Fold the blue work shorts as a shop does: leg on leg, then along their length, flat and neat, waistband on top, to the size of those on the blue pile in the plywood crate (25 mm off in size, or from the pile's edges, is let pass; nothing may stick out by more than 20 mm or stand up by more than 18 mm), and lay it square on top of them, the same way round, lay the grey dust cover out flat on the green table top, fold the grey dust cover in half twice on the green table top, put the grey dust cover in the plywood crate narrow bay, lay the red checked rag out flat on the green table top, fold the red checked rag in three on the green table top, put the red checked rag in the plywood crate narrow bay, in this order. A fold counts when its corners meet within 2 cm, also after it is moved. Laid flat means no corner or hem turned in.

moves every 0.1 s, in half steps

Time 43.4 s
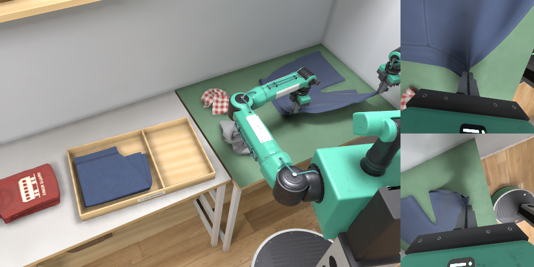C549 R728800577500600500526500403003e779741497 L625821564500600500533500405003e547764512

R486448534e463474531 L493470514
R485450537 L491472515
R485452537 L491474515
R485454537 L494474516
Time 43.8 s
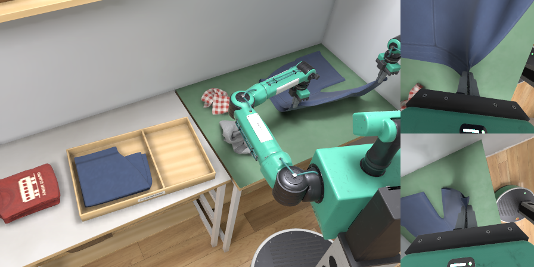C549 R726790585500600500526500403003e772736503 L623815567500600500533499405003e548761512

R484458539 L494474518
R483458542 L492474518
R482460544 L491476519
R482462544 L490478517e512482504
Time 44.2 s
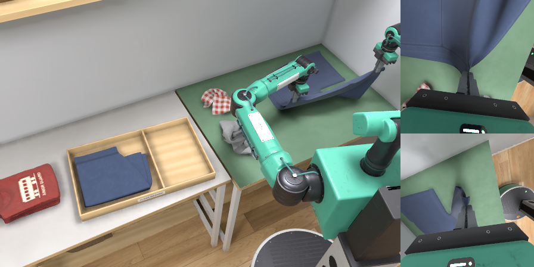C549 R722783595500600500526500403003e763733509 L622811572500600500533499405003e550759513

R483466544 L492480516e512486504
R483470537 L494482516
R487478527 L494488511
R491486519 L494492507
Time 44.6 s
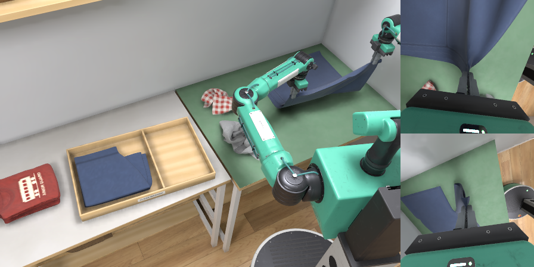C549 R720778602500600500526500403003e754731515 L621808575500600500533499405003e551757513

R496492510 L496494502
hold
hold
hold
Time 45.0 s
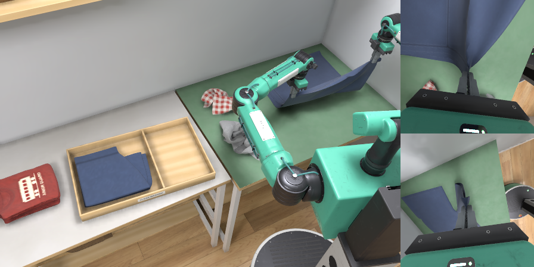C549 R719777604500600500526500403003e752731516 L621808575500600500533500405003e551757513

R498496496
hold
hold
hold
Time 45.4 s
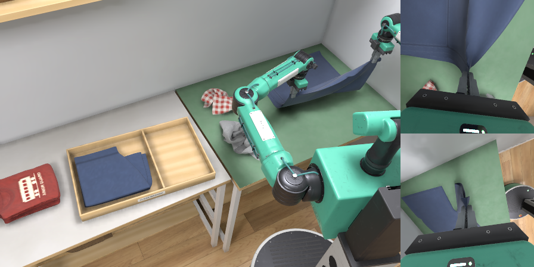C549 R719777604500600500526500403003e752731516 L620808575500600500533500405003e551757513

hold
hold
hold
hold
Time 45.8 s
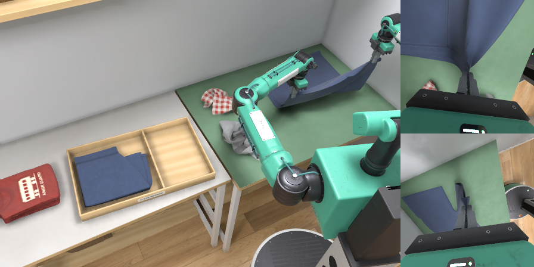C549 R719777604500600500526500403003e752731516 L620808575500600500533500405003e551757513

hold
hold
hold
B502500500
B508499502
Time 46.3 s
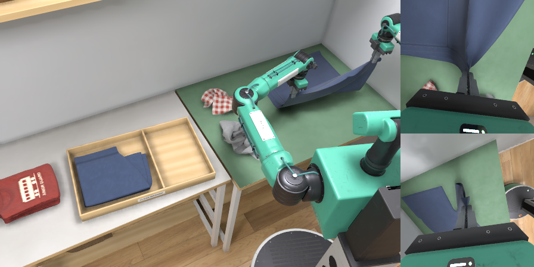C549 R719777604500600500526501403003e752731516 L620808575500600500533500405003e551757513

B517497505
B526495508
B535493510
B542492511
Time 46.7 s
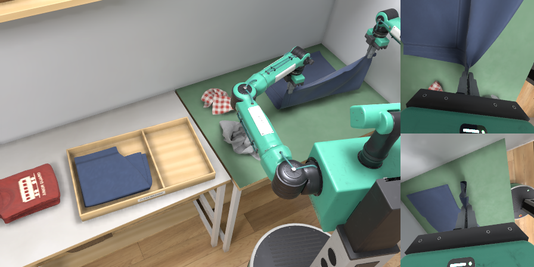C549 R716777615500600500528500404003e750731528 L618808585500600500534500406003e550757521

B548491513
B551491514
B552490515
B552490515
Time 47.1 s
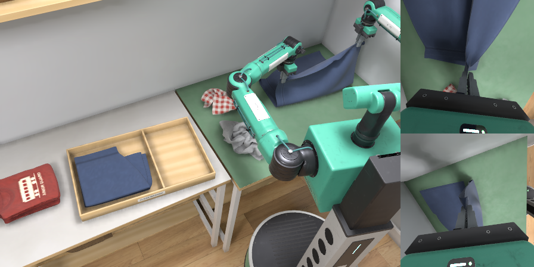C549 R709777639500600500532500405003e746731553 L612808605500600500538500408003e547757538

B550491514
B547492513
B542492511
B534493510
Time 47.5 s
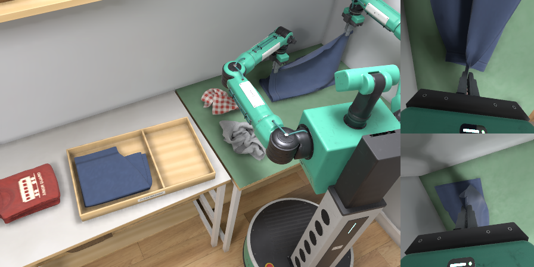C549 R702777659500600500535500406003e742731577 L606808622500600500541499409003e543757554

B526495507
L500494494 B517497505
hold
hold
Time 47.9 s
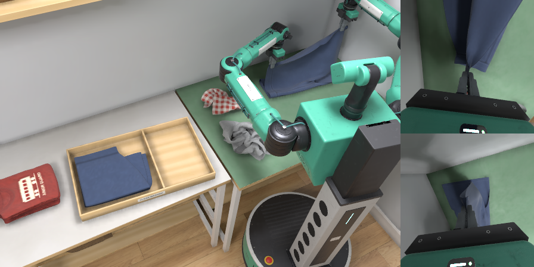C549 R698777670500600500537500407003e740731586 L603808631500600499543499410003e541756561

hold
hold
hold
hold
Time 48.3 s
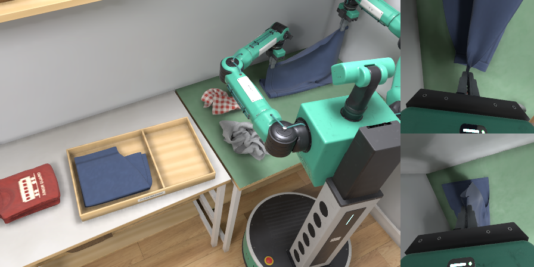C549 R698777669500600500537500407003e740731586 L603808630500600500543500410003e541757561

hold
hold
hold
hold
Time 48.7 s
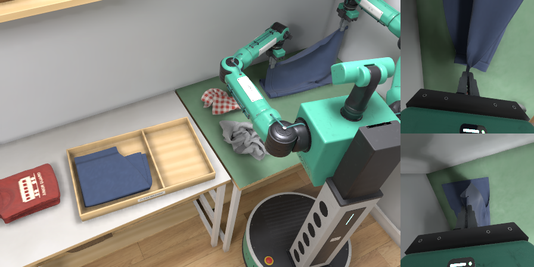C549 R698777669500600500537500407003e740731586 L603807630500600500543500410003e541757561

hold
hold
R496504502502500499500 L499502498
R493514509504500500500 L497506499502502499500
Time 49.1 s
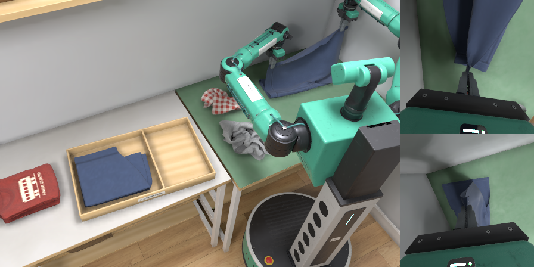C549 R698778670500600501537501407003e740731586 L603808630500600500543500410003e541757561

R491528519507500501500 L496512502503502501500
R487536527509500501500 L495516504504504500500
R487540531512500502500 L498520505504504500500
R487540531512500502500 L495520504504504500500
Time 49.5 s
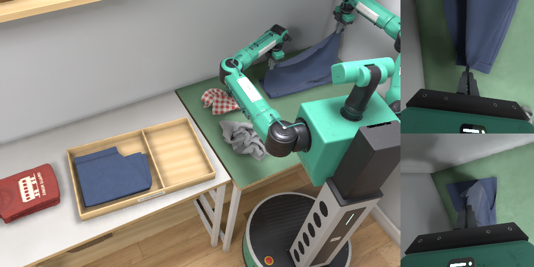C549 R695785675499600506537506407003e738735588 L602811632500600502540502409003e541759560

R486538530512498502500 L497520503
R486540530511498500500 L497518503504504500500
R487540531511500500500 L497518503505504502500
R487540531510500502500 L495518504505504502500
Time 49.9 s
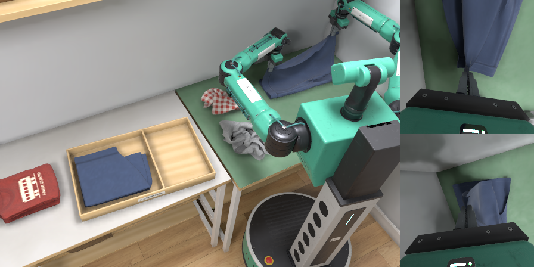C549 R693794682498599514537513408003e735740590 L602816633499600505538505408003e541761560

R486538530510500502500 L495520504504504500500
R488540529512500502500 L495520504
R489536526511500500500 L497516503503504501500
R489530522509500501500 L499514503503504501500
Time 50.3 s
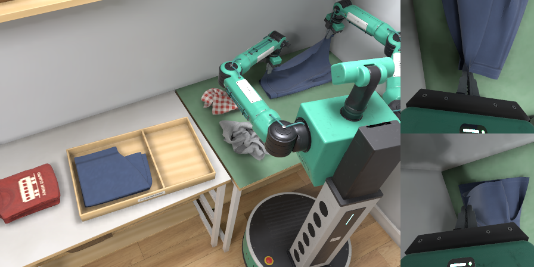C549 R691802688497598520537519409003e732745593 L601820634499600507536507407003e541763560

R492522516507500501500 L498510501
R494512511 L496506502502502499500
R497504503
R497500499502500499500
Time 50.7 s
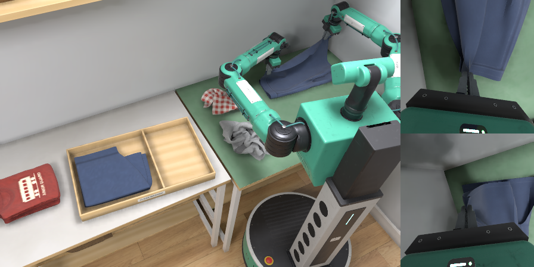C549 R689807692496597523537523410003e729747594 L601822635499600508534508406003e541764560

L498498496
hold
hold
hold
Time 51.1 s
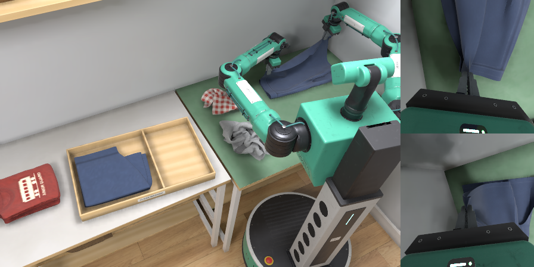C549 R689807692496597524537523410003e730747594 L601822635499600508534508406003e541764560

hold
hold
R501486491497500499500 L500492496
R504474483496500500500 L500486494
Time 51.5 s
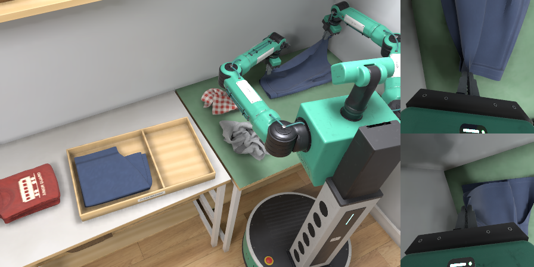C549 R690806692497597522537522410003e730747594 L601822635499600508534508406003e541764560

R506458474491500499500 L500476489498500501500
R510448466488500498500 L502472484496500500500e503484503
R510442461486500497500 L503470481496500500500
R511446459486500497500 L503472477496500500500
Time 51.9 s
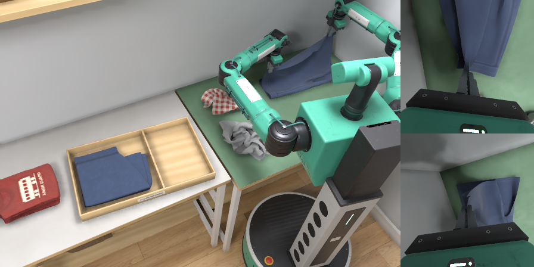C549 R692796685498599514537514408003e732742592 L602816632499600505534506406003e540761560

R511452459486500497500 L503472475495500498500
R510456457486500497500 L505472474495500498500
R511456454486500497500 L506474474494500500500
R514460451486500497500 L507474471494500500500
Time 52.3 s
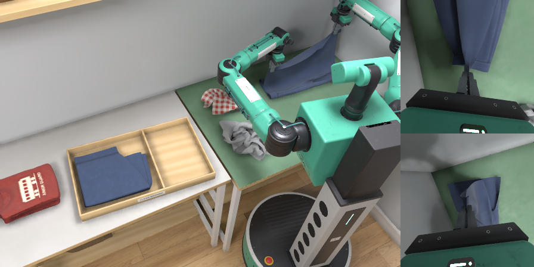C549 R694787677499600504537504407003e735737590 L603811627499600501534501406003e539759560

R514464451485500495500 L509474468495500498500
R516468450484500494500e498482496 L507476469494500496500
R515468448481500491500e495480493 L507478465491500495500e497494497
R518470443480500489500 L509478459490500496500e494494496
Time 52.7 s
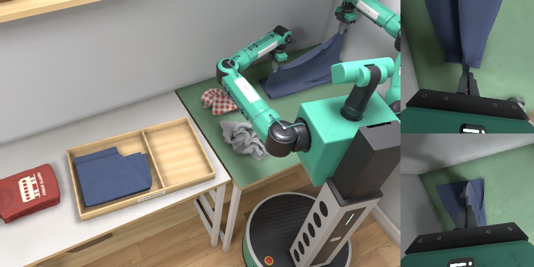C549 R698781666505600492537491408003e738733587 L605806621502600496534496406003e537757559

R517472441480500489500 L512478456490500496500e494492496
R519476440481500491500 L514480455491500495500e495502498
R518480443483500490500 L513480458491500495500e495502498
R515484448485500491500 L512484460492500497500e497502499
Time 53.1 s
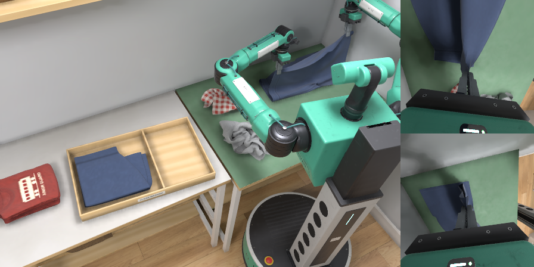C549 R702777655512597480536477410003e741730585 L609803612505599490534489407003e535756558

R512488460489500494500 L509488468494500496500e497500499
R507490471491500495500 L505492476
R502494484 L501494487497500499500
hold
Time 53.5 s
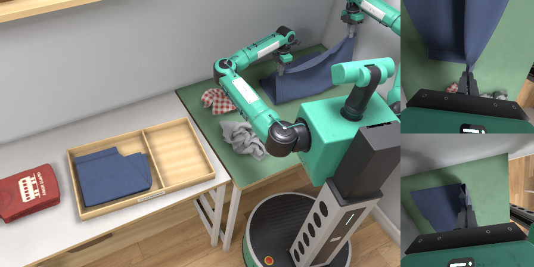C549 R704775650515596475535471411003e743729584 L610801608507599488534486407003e534756557

hold
hold
hold
L498498496
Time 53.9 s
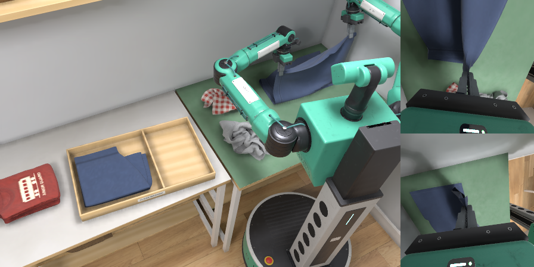C549 R704775650514596475535471411003e743729584 L610801608506599488534486407003e534756557

hold
hold
hold
hold
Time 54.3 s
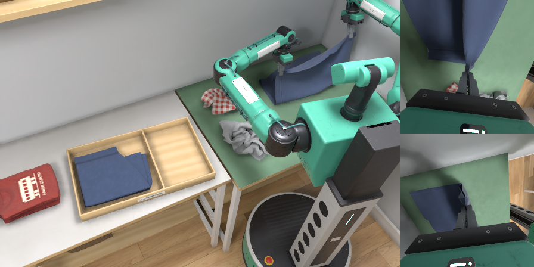C549 R704775650514596475535471411003e743729584 L610801608506599488534486407003e534756557

hold
hold
hold
hold
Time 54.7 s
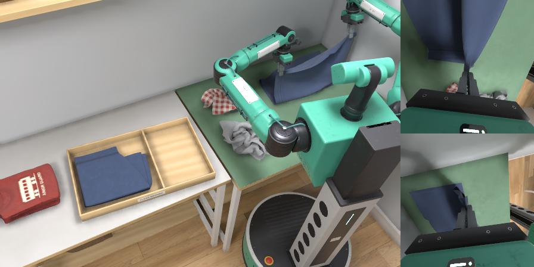C549 R704775650514596475535471411003e743729584 L610802608506599488534486407003e534756557

hold
R499498498
R497504503501500502500 L496504502
R493514514503500503500 L495508509
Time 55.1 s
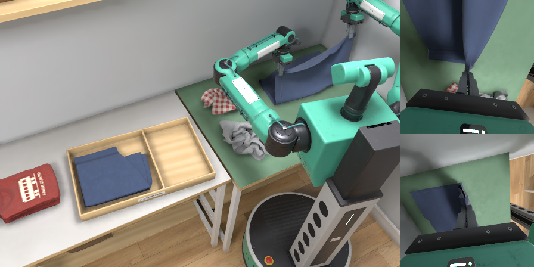C549 R703776651514596475536472411003e743729584 L610802609506599488534486407003e534756557

R489528526506500504500 L494516516503500501500
R484538535510500504500 L492520523
R483542537510500504500 L490524524504500500500
R484542539510500504500 L490524524504500500500
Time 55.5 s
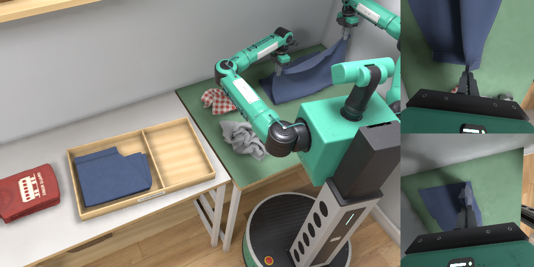C549 R701785659510598481536478409003e740733587 L608807614506599490534489407003e535758558

R486542538511500506500 L490524524503500503500
R485542537511500506500 L490524524503500503500
R487544536511500506500 L492524523
R485544537513500505500 L489524522504500500500
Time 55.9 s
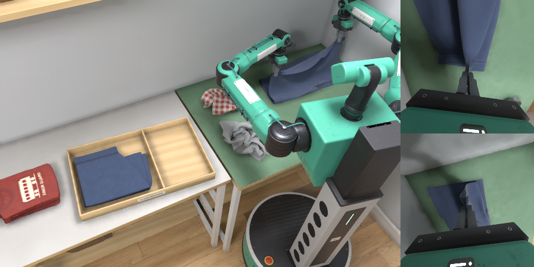C549 R698794667506599488537487408003e737738589 L606812619504600492534491406003e537761559

R485544537513500505500 L489524522504500500500
R484542535513500505500 L489526522505500502500
R486544534512500504500 L491526521
R487544536514500503500 L493524520503500501500
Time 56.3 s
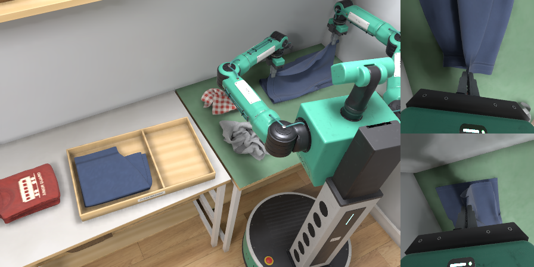C549 R695804675503600497537496407003e733744592 L605818624503600494534494406003e539763560

R487546536517500504500 L491524521503500503500e512510504
R486544534519500503500 L492526518505500502500e514504507
R488544533519500503500e482526509 L492526518e513510505
R488546533517500504500e480526508 L491526519503500501500
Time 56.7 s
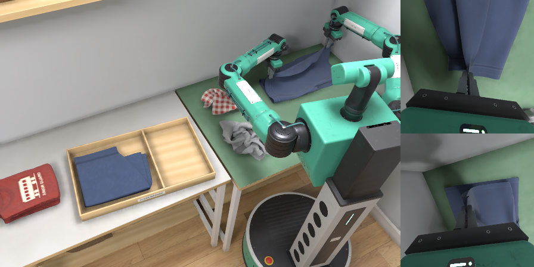C549 R693815683500600509537508408003e731749593 L603824629502600497534496406003e541765560

R486542534517500504500 L491524519503500501500
R484546530517498504500 L492526518505500502500
R488544529514500503500 L494524516
R491536525514500503500 L495520513503500501500
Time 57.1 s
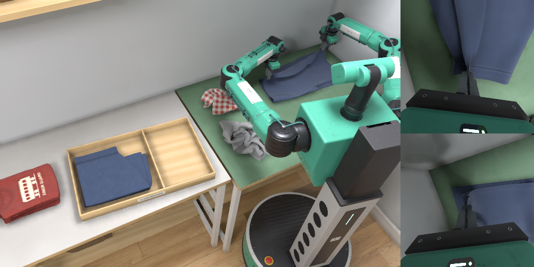C549 R690824690497598519537519409003e729754595 L602829633501600499534499406003e543768561

R492526516512500502500 L495516509503500501500
R493516509507500501500 L498510505
R495506504504500500500
hold
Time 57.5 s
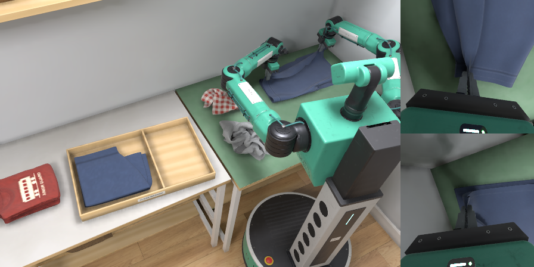C549 R689828693497597524537523410003e728757595 L601832634500600500534500406003e544769562

hold
hold
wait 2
R499502498 L497500499
R498508501 L496504502
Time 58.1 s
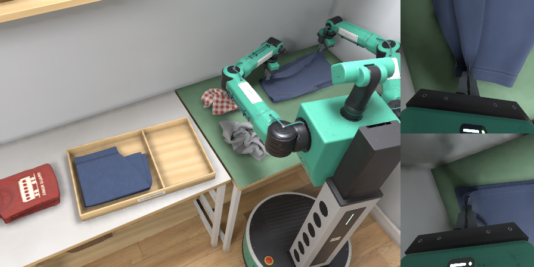C549 R689829693497597524537523410003e728757595 L601832635500600500534500406003e544769562

R498516505503500501500 L497510503
R497520508 L497514503
R499524507503500501500 L497516503
R497524508504500500500 L497514503
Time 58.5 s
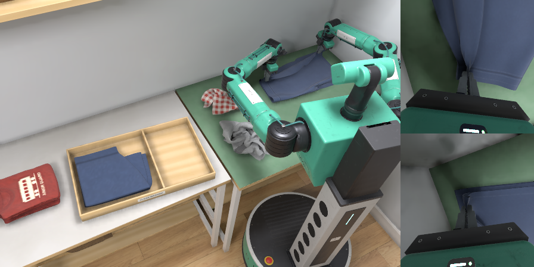C549 R688833695496597525537525410003e725760596 L601835636500600499534499406003e545771562

R496522506 L499512503
R497518503 L499510503
R497512503502500499500 L498508501
R499506503 L497506499
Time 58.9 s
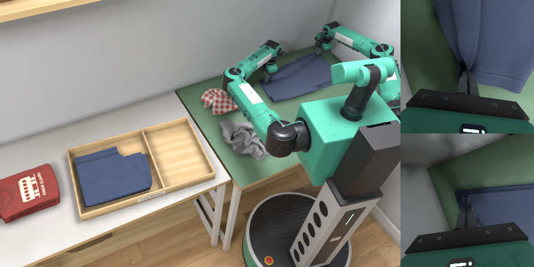C549 R688838697496596527537526411003e723763596 L600838637500600500534500406003e546772562

R500502500
hold
R498498496
hold
L499498498
hold
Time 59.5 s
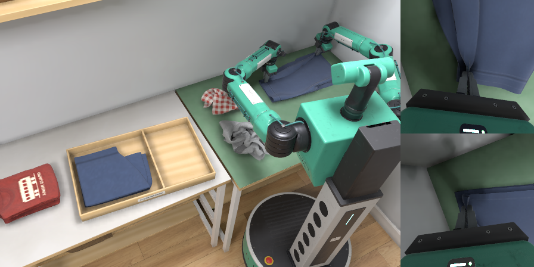C549 R688838697496596527537526411003e722764596 L600838637500600500534500406003e546773562

R498496496500500500507 L499498498500500500510
R499494498 L498496501500500500507
R498494501500500500510 L496494502500500500507
R496494502 L497494503
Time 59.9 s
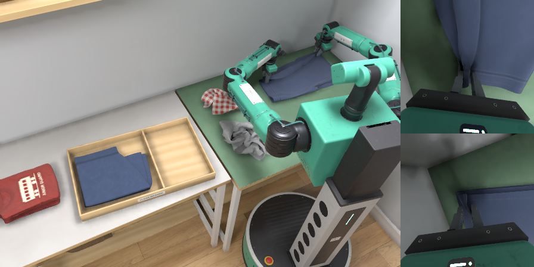C549 R688838698496596527537526411020e722764597 L600837637500600499534499406020e546772562

R496494500502500499510 L497494503502500499510
R498494501
R500494500 L497496499
hold
